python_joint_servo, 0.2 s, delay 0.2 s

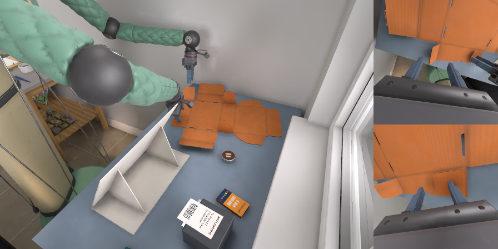R joints 65 23 -114 90 51 -34 104, 673 61 34, 17 38 -91, -24 -88 -42, 59. L joints 24 34 -34 89 56 -88 12, 734 269 109, -7 -26 -96, -25 -93 27, 60. Torso joints 926. Base. Camera 695 -821 700, 1 77 -64, 100 -4 -4
right.servo_j([1.132, 0.404, -1.998, 1.575, 0.889, -0.602, 1.821])
right.gripper.move(0.059)
left.servo_j([0.418, 0.595, -0.600, 1.552, 0.974, -1.544, 0.208])
left.gripper.move(0.060)
torso.move(0.926)
base.move(0.000, 0.000, 0.000)

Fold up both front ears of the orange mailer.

right.servo_j([1.126, 0.404, -1.998, 1.569, 0.882, -0.594, 1.821])
right.gripper.move(0.060)
left.servo_j([0.402, 0.576, -0.591, 1.507, 0.994, -1.503, 0.175])
